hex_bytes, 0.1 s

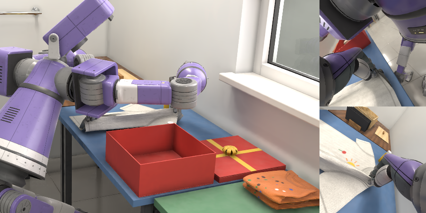R 100 687 2043, 0 100 0, -36 0 93, 0, tips 15 36 125, 21 50 126, 5 52 126, -12 47 122. L -238 685 1874, 0 100 0, -45 0 89, 0, tips 15 -37 125, 21 -52 126, 6 -51 126, -13 -47 122. Base. Camera 753, 2 32 95, 100 -6 0

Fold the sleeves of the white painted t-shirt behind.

7FE8287DA800800800FFD8008008008008008008008008008008008007FF81C7CD800800800FFF800800800800800800800800800800800800800800800
